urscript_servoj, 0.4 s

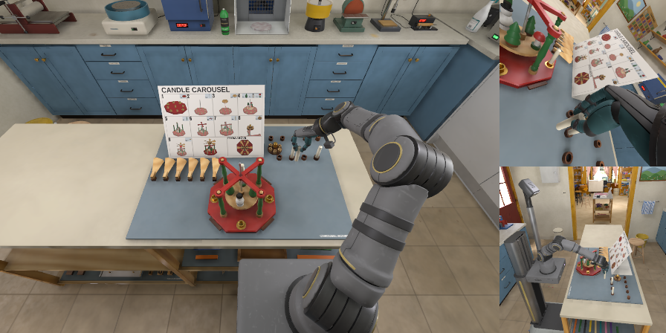R joints 36 43 30 81 20 52 -86, 562 -28 142, 0 0 -100, 50 86 0, 6, tips 13 29 105, 20 48 106, 5 48 106. Torso joints 576. Base. Head 0 52. Camera 15 158 721, 62 0 -78, 0 -100 0
servoj([0.6328, 0.7560, 0.5308, 1.4082, 0.3464, 0.8995, -1.5005])
rq_move(235)
set_thumb([0.013, 0.029, 0.105])
set_index([0.020, 0.048, 0.106])
set_middle([0.005, 0.048, 0.106])
set_torso([0.576])
set_base([0.000, 0.000, 0.0000])
set_head([0.0015, 0.9005])

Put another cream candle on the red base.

servoj([0.7715, 0.4086, 0.7043, 1.9601, 0.5477, 0.6880, -1.5817])
rq_move(255)
set_thumb([0.013, 0.039, 0.101])
set_index([0.019, 0.043, 0.103])
set_middle([0.005, 0.042, 0.103])
set_base([0.000, 0.000, 0.0002])
set_head([0.0001, 0.9001])
